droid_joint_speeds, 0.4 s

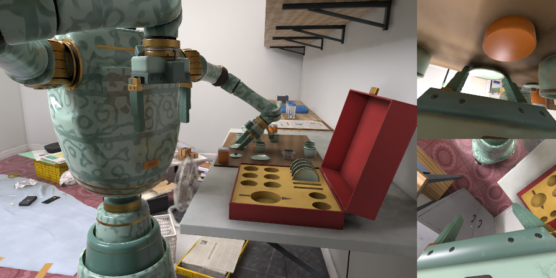R joints 111 43 -82 124 -116 121 -139, 383 -156 260, 0 0 -100, 0 100 0, 110. L joints 112 111 -134 86 146 -124 -119, 103 557 24, -50 -49 -71, 69 -73 1, 74. Torso joints 289. Base. Camera 823 -562 362, -61 76 -23, 78 63 1

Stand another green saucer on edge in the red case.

[0.00, 0.01, 0.00, 0.00, 0.00, 0.00, 0.00, 0.00, -0.18, 0.03, 0.27, 0.17, 0.08, -0.10, 0.23, 0.42, 0.000, 0.000, 0.000, 0.000]
